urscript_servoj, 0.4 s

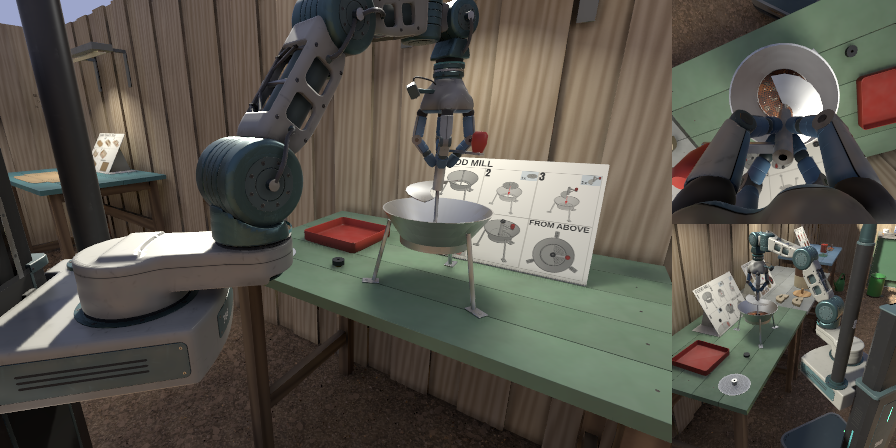R joints 4 -33 28 61 16 91 -53, 619 181 292, -1 0 -100, 41 91 0, 15, tips 0 -16 157, 16 0 156, 0 17 157, -17 0 157. Torso joints 547. Base. Camera 243 -495 373, 20 94 -29, 98 -21 -1
servoj([0.0689, -0.5674, 0.4925, 1.0613, 0.2768, 1.5928, -0.9309])
rq_move(232)
set_thumb([0.000, -0.016, 0.157])
set_index([0.016, 0.000, 0.156])
set_middle([0.000, 0.017, 0.157])
set_ring([-0.017, 0.000, 0.157])
set_torso([0.547])
set_base([0.000, 0.000, 0.0000])

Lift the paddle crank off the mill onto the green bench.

servoj([-0.2389, -0.1076, 0.4185, 0.9901, 0.0228, 1.7158, -0.6469])
rq_move(254)
set_thumb([0.000, 0.008, 0.141])
set_index([-0.017, 0.000, 0.132])
set_middle([0.000, -0.018, 0.131])
set_ring([0.018, 0.000, 0.131])
set_base([0.000, 0.000, -0.0002])
